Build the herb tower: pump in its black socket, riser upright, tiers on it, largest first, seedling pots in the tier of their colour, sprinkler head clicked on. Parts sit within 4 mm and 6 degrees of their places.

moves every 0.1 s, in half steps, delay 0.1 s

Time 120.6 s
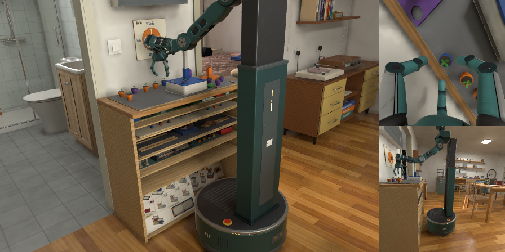C521 R459597746509597521461523411066t500459652i536521652m464521653e501542680

R502546501t500505500m504497500
R500542503t500505500i496498500m504497500
R500538500t500505500i496498500m504497500
R500528500t500505500i496498500m504497500
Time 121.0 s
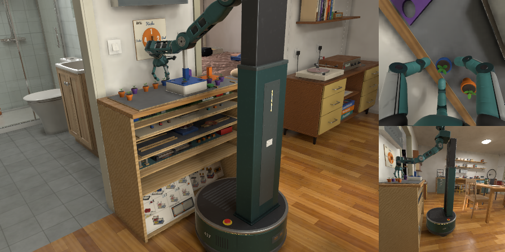C521 R459606746509597521460523411054t500466652i531518652m470518653e500540681

R500518500t500505500i496498500m504497500
R500512500t500505500i496498500m504497500
Rt500504500i496498500m504497500
Rt500504500i496498500m504497500
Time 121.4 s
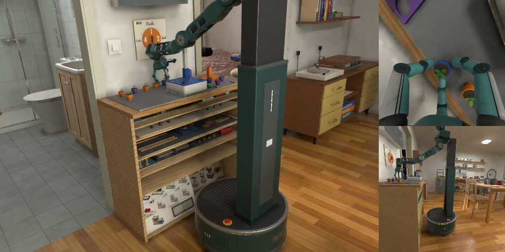C521 R459609746509597521460523411043t500472652i527516652m474515653e499539681

Rt500504500i496498500m504497500
Rt500504500i496498500m504497500
Rt500502500i496498500m505497500
Rt500502499i497498499m504498498
Rt500506497i493496497m508496496
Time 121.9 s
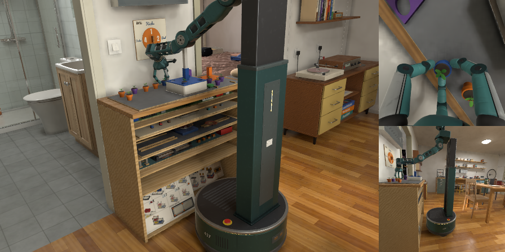C521 R459609746509597521460523411036t500475653i524514653m478513653e499539681

Rt500509496i489494495m511494494
R500498500
R500488500
R500478500m510494496
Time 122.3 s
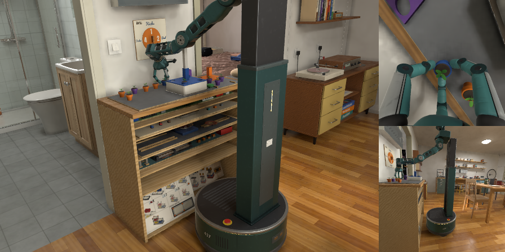C521 R459608746509597521460523411034t500476652i524514652m479512652e499539681

R500468500
R503460500501500498500
R510448495505500497500
R518440489508498494500
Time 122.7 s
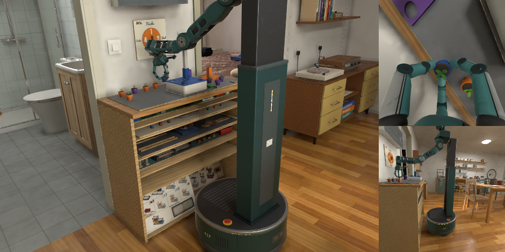C521 R460600746510597522461525411034t500476652i524514652m479512652e501543679

R531430480512496492500
R544422474515494492500
R552420471515492492500
R558418471515492495500
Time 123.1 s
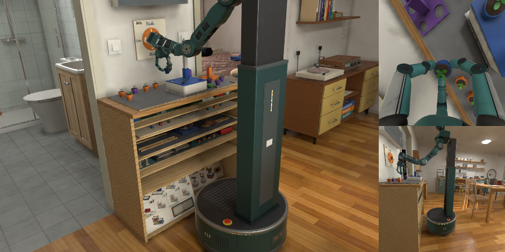C521 R468584741513594532466535413034t500476652i524514652m479512652e508552672

R565420472514490499500
R574422477511490502500
R585430482506494505500
R597440487502498507500
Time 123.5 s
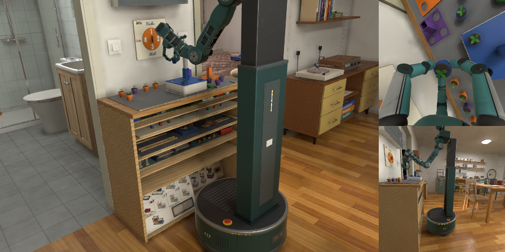C521 R483569736509591540471541414034t500476652i524514652m479512652e517560667

R607458485498500509500
R613476480494502510500
R611504464488504508500
R603526449486504504500
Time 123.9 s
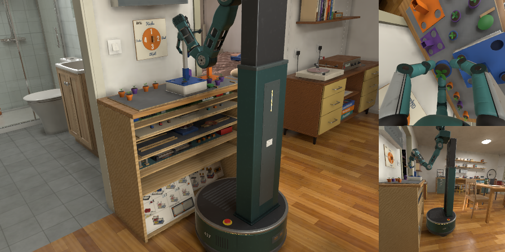C521 R505564731503593536467535412034t500476652i524514652m479512652e529566665

R586544432487504499500
R570552417488502495500
R539552410487502494500
R513550410485502492500
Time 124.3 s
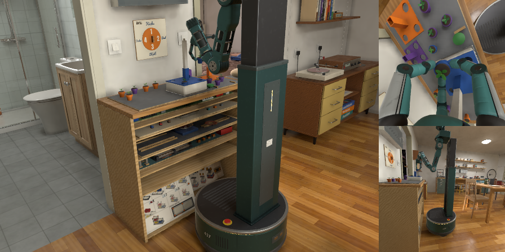C521 R520572717505596529467529410034t500476652i524514652m479512652e540571656

R484550430488500495500
R470552458491500498500
R476550482
R490542494
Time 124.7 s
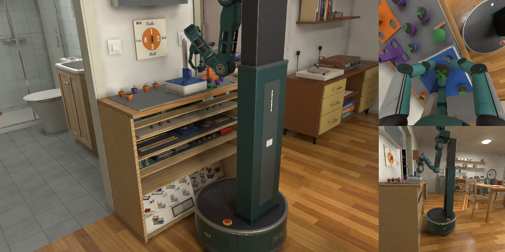C521 R516584704508597522467523409034t500476652i524514652m479512652e549573646

R497524500
R500508500
hold
Rt500507498m510495496
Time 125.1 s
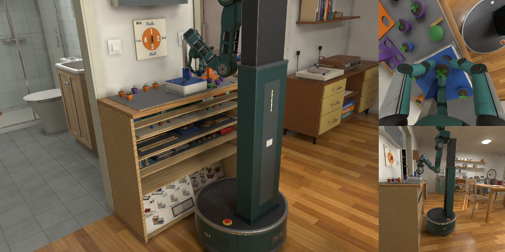C521 R516587704507597522467523409034t500476652i524514652m479512652e550573644

hold
hold
R502510501497500500500
R502522501496500499500
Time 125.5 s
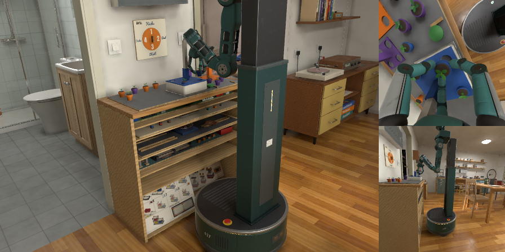C521 R516588704507597521467522408034t500476652i524514652m479512652e550573644

R500530500496500499500
R500528500
R500524500
R500520500
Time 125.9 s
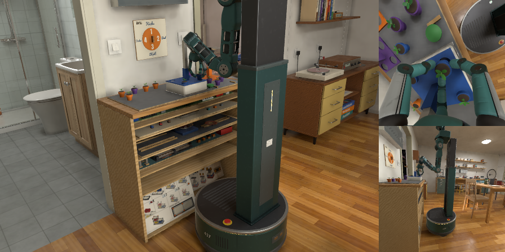C521 R516593704508598519467521408034t500476652i524514652m479512652e552573643

R500516500
R500512500
hold
hold
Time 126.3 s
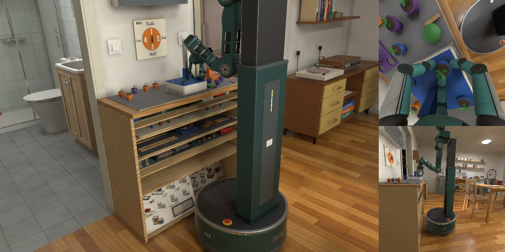C521 R516596704508598519467521408034t500476652i524514652m479512652e553573642

hold
Rt500503499i495497498m505497498
R500500500498500499500t500501500i499500500m501500500
Rt500499500i501500500m499500500
Rt500498500i501501500m499501500
Rt500498500i502501500m498501500
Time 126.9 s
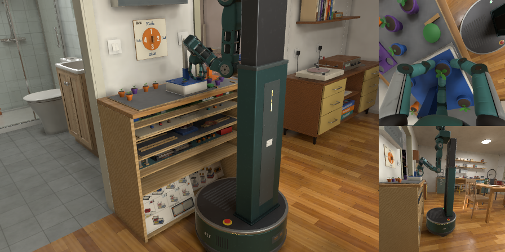C521 R516596704508598519467520408038t500474652i525514652m477513652e553573642

Rt500497500i502501500m498501500
Rt500495500i504502500m496503500
Rt500495500i502501500
hold
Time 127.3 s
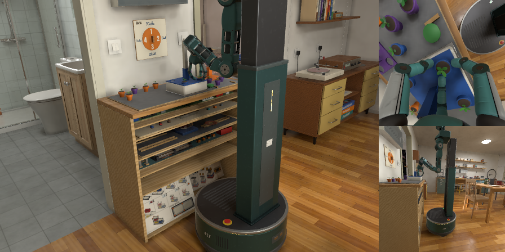C521 R516596704508598519467520408045t500469652i528516652m474515652e553573642

Rm498501500
Rm498501500
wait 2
R500484500t500494500i505503500m493504500
R500468500t500490500i509505500m488507500
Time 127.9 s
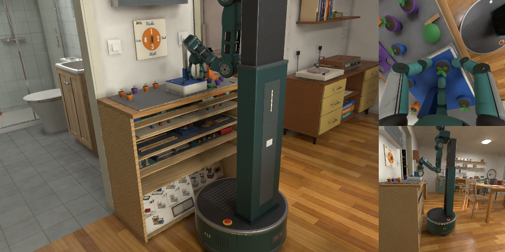C521 R516595704509598519467520408050t500467652i529517652m471517652e553573643

R502458501m491505500
R506458505499500502500m496502500
R520468526496502507500
R532484549489504512500
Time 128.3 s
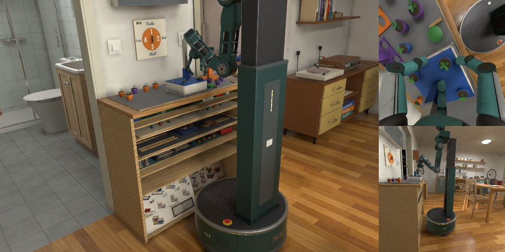C521 R518587706506598518466519408068t500458652i537521653m463522652e549573646

R521494585481506513500
R499500613477506511500
R484504627475506510500
R481510622475504507500
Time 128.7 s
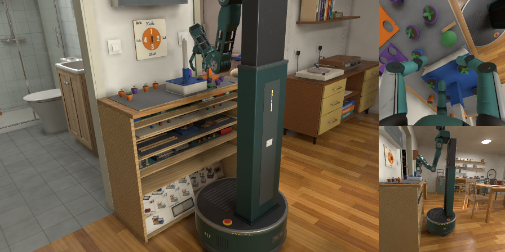C521 R519587726498600502462501408068t500458652i537521653m463521652e541569664

R484516600479504506500
R487522576483502504500
R491534543
R495540517499500502500
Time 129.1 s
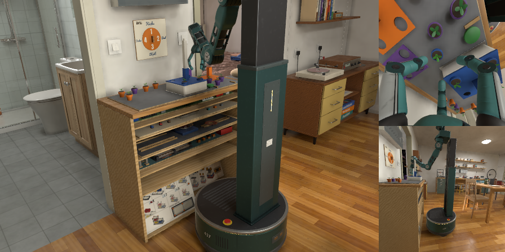C521 R516591743495599489460488409068t500458652i537521652m463521652e537562680

R497530500
hold
hold
R500500500500500500500
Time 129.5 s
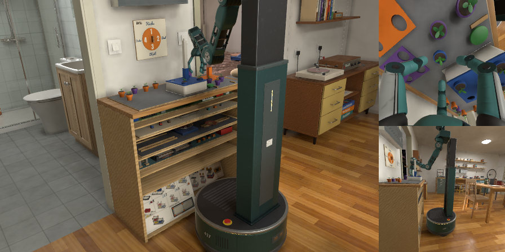C521 R516595743495599489460488409068t500458652i537521652m463521652e537563678

hold
hold
R500518500t500503500i498499500m502499500
R500536500t500505500i496497500m504498500
R501546498t500505500
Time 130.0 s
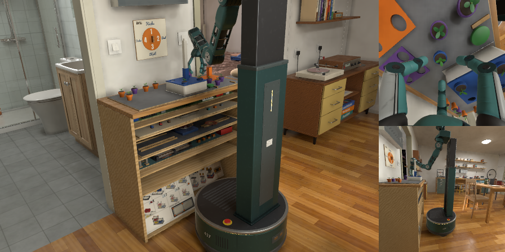C521 R516597743495599489460488409066t500459653i536521653m464521652e537563678

R502542501t500505500i496497500m504498500
R502538501t500505500i496497500m504498500
R500530500t500505500i496497500m504498500
R498520499t500505500i496497500m504498500
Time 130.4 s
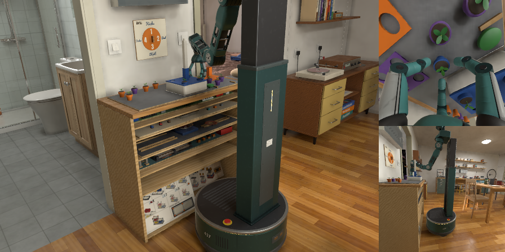C521 R516606743495599489460488409054t500466652i531518653m468518652e539564676

R500510500t500505500i496497500m504498500
R500504500t500505500i496497500m504498500
Rt500505500i496497500m504498500
Rt500505500i496497500m504498500
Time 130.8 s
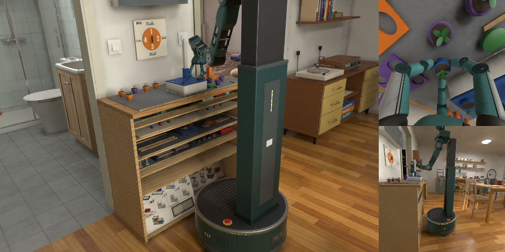C521 R516608743495599489460488409042t500473652i526515653m473516652e539564675

Rt500505500i496497500m504498500
Rt500505500i496497500m504498500
Rt500501500i499500500m504498500
Rt500503498i496498498m504498498
Rt500506497i492495496m508496497
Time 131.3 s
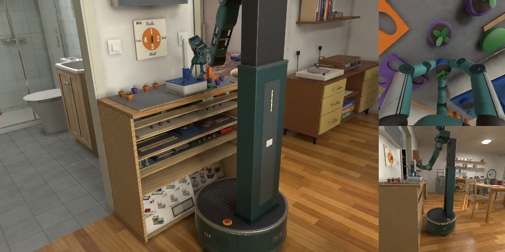C521 R516608743495599489460488409035t500476653i523513653m476514653e539564675

R500498500i491495496
R500486500
R500468500m507496497
R497454497502498501500t500506498
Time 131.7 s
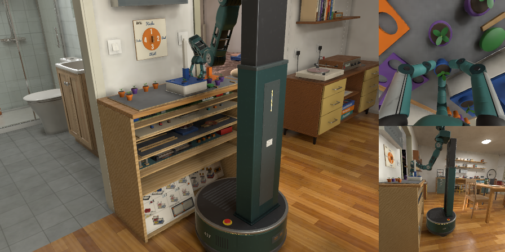C521 R516605743495599489460488409034t500477652i522513652m476514652e539564676

R490444494505496504500m508496497
R475432486509488508500
R462422477514480512500
R451416465521474516500t500507498m508495497
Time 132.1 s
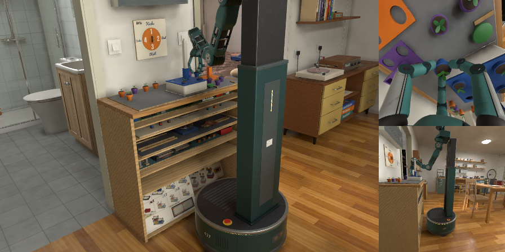C521 R511591741490599495468492406034t500477652i522513652m477514652e538564675

R443412458524472518500t500507497i490494496m509495496
R433414458525470514500t500508497i489494496m510494496
R424420460525470511500
R408434459521472503500
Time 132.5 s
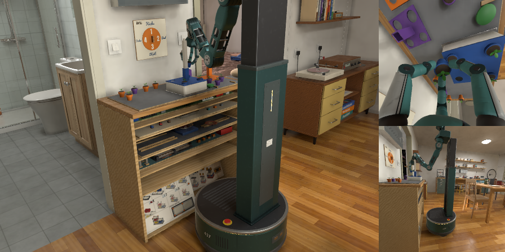C521 R500576733481598508486506401033t500477652i522513652m477513652e536565671

R399452457515478495500
R395480447503486487500
R402510438492496482500
R432538432477504480500
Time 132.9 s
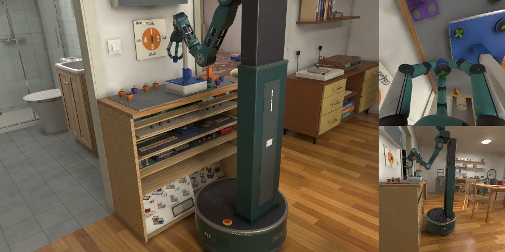C521 R477569722486598512500512401033t500477652i522513652m477513652e521561668

R469556433467510479500
R501564445466512484500
R515562462471510491500
R516554479483506495500
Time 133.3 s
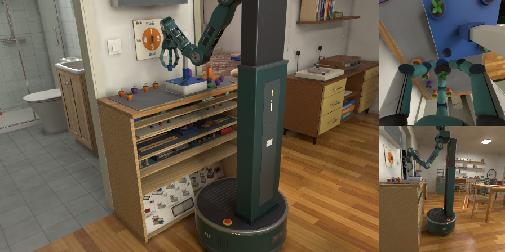C521 R475581709498600491493491401033t500477652i522513652m477513652e519561667

R509542489493502499500
R501524496
R501510498
R500500500500500500500
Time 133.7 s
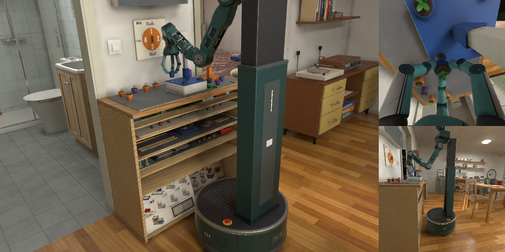C521 R476587708498599488492488401033t500477652i522513652m477513652e521562665

hold
hold
R500500500
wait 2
R502512501
R502524501503500500500
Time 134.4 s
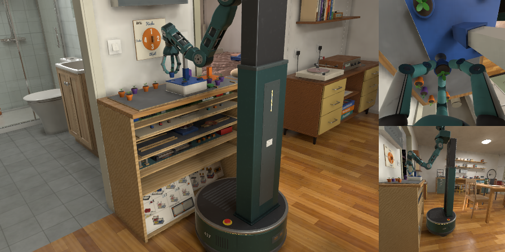C521 R476587708498599488492488401033t500477652i522513652m477513652e521563665

R502530501
R501528498
R501526498
R500522500502502501500
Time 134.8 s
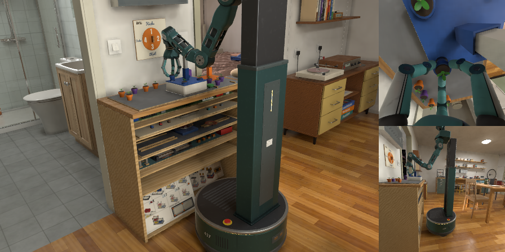C521 R476592708499599489492489401033t500477652i522513652m477513652e523564664

R500516500
R500512500
hold
hold
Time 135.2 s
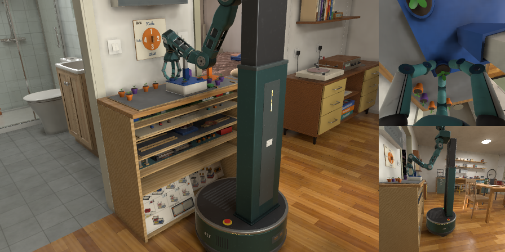C521 R476596708498599490492489401033t500477652i522513652m477513652e525565662

hold
Rt500504498i495497498m505497498
Rt500501500i499500500m501500500
Rt500499500i501500500m499500500
Rt500498500i501501500m499501500
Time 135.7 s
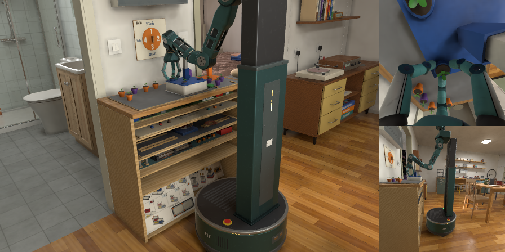C521 R476596708498599490492489401035t500476653i523513653m476514652e525565662

Rt500498500i502501500m498501500
Rt500497500i502501500m498501500
Rt500493500i504502500m496502500
hold
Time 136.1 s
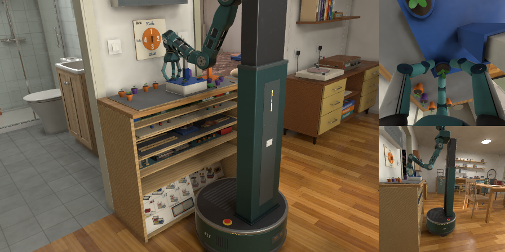C521 R476596708498599490492489401040t500474653i525514653m474515652e525565662

Rm499501500
hold
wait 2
R500486500t500496500i504502500m497502500
R500470500
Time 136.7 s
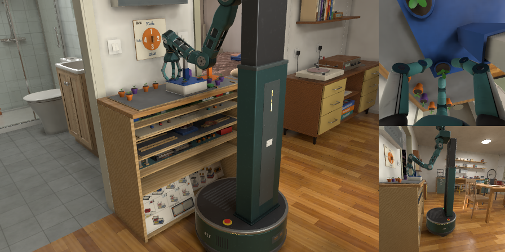C521 R476595708498599490492489401048t500467652i528516653m472516652e524565663

R499458502t500496500
R497456503
R491446511509500502500
R485434524517502507500
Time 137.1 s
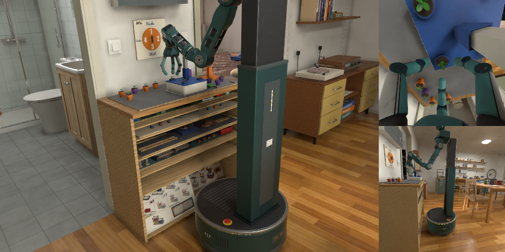C521 R476587709498599490492490401055t500464652i531518653m469518652e522563664

R480426541531504514500
R485426559540506522500
R510430573540506527500
R539438582535508533500
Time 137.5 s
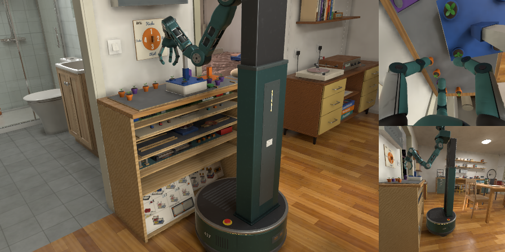C521 R473571721484597516488515402056t500463652i531518653m469518652e520562666

R566454585529512536500
R581472584525516535500
R589492583518518534500
R589508583514522536500
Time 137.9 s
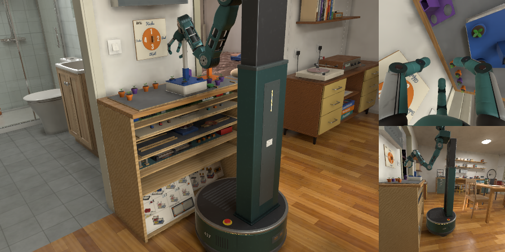C521 R488564739463586536472526408056t500463652i531518653m469518652e533566667

R588522582509524535500
R586530581508526533500
R587534579506528532500
R589538578506528532500
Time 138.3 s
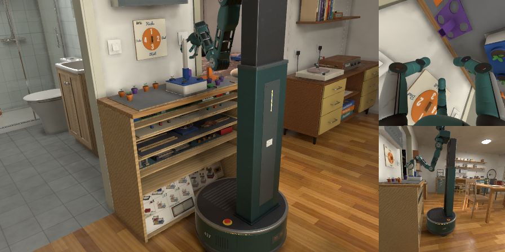C521 R505569757451573548450522416056t500463652i531518653m469518652e545569665

R589538578508526534500
R589538575507526535500
R586540572507526535500
R581542568505526534500
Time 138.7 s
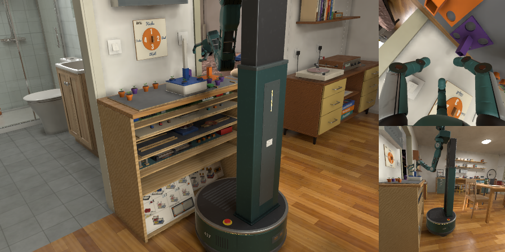C521 R524576773444557560432510427056t500463652i531518653m469518652e552570665

R566548552503520527500
R548554537503514518500
R525552520502508510500
R509544508
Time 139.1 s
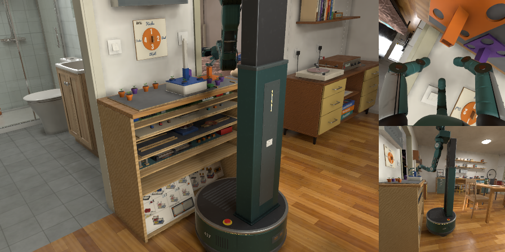C521 R534586782443547567424500435056t500463652i531518653m469518652e554569666

R500526500500502500500
hold
hold
hold
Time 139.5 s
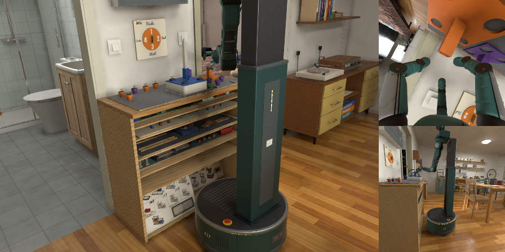C521 R534589782444547568423500436056t500463652i531518653m469518652e554570666

hold
Rt500493500i497498500m503498500
hold
Rt500493500i497498500
Rt500497500i496498500m503498500
Rm503498500
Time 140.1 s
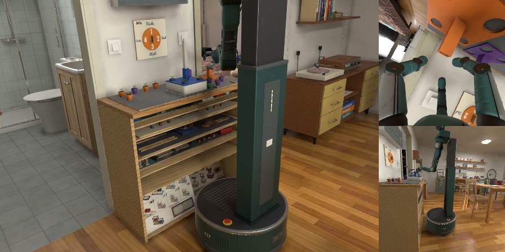C521 R534589782444547568423500436056t500456652i528516653m472516652e554570666

Ri496498500m503498500
Rm503498500
hold
hold
hold
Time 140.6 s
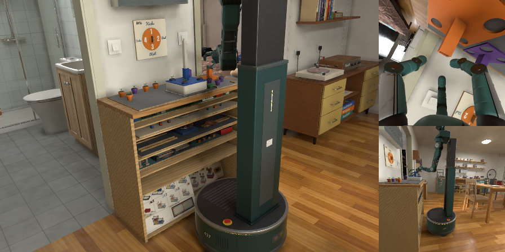C521 R534589782444547568423500436050t500456652i524514653m476514652e554570666

R500516500
R498532499
R500540497
R500538497
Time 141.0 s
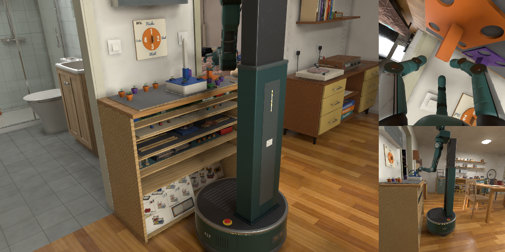C521 R534594781443547568423500436050t500456652i524514653m476514652e554570665

R500532500
R500526500
R500518500
R500512500
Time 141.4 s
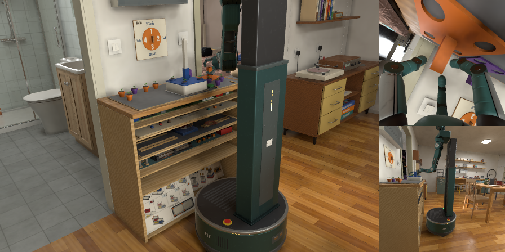C521 R534600781443547568423500436050t500456652i524514653m476514652e554570665

hold
hold
hold
Rt500512500i495497501m505497501
hold
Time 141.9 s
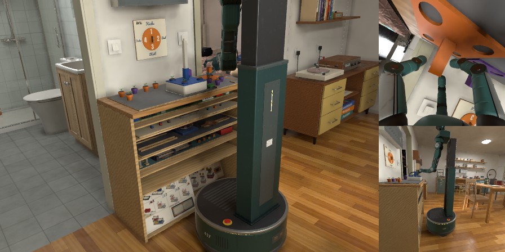C521 R534600781444547568423500436049t500456653i524514653m476514652e554570665

Rt500512500i495497501m505497501
Rt500508500i494497500m506497500
Rt500509500i493496500m506496500
Rt500511499i493496499m507496499
